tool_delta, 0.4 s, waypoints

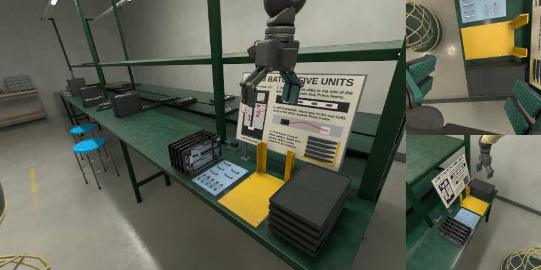R 159 143 484, -11 99 -2, 95 11 31, 112. Camera 503, -4 41 91, 100 9 0

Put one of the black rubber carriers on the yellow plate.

R429563563501508566501
